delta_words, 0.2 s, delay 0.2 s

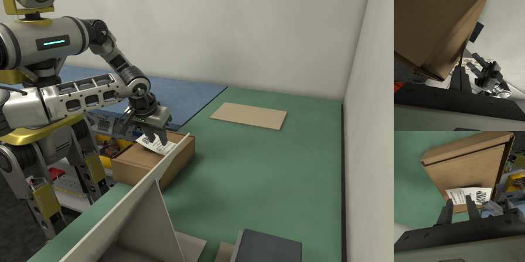R -109 387 744, 17 91 39, -91 -1 41, 30. L -152 408 831, 27 25 -93, 34 -93 -15, 0. Base. Camera 511, 0 44 90, 100 0 0

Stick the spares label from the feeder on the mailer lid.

R right 13 down 35 away 28 tipaway 0 L left 3 down 12 away 1 close 1 B500500500
